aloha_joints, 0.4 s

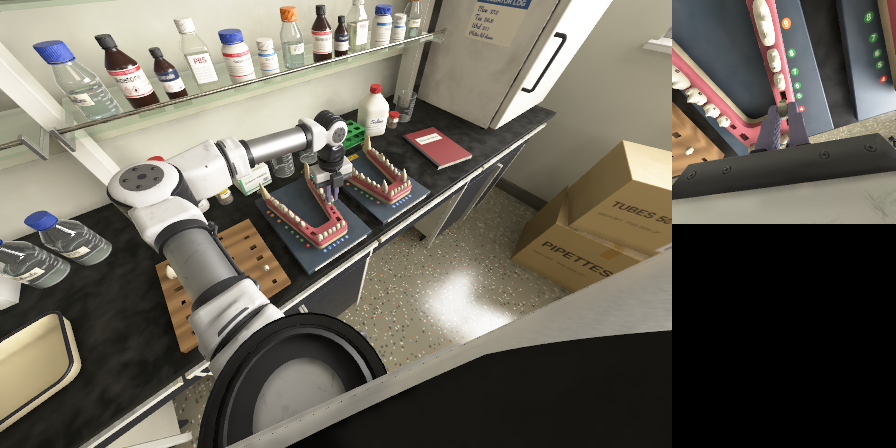R joints -31 99 93 103 82 85 100, 708 -179 110, 0 0 -100, 13 -99 0, 12. Torso joints 626. Base. Camera 240 -25 610, 57 -21 -79, -34 -94 0
[-0.536, 1.724, 1.624, 1.803, 1.432, 1.486, 1.751, 0.11, 0.626, 0.000, 0.000, 0.000]

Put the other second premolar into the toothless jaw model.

[-0.533, 1.691, 1.667, 1.807, 1.475, 1.451, 1.745, 0.08, 0.626, 0.000, 0.000, 0.000]
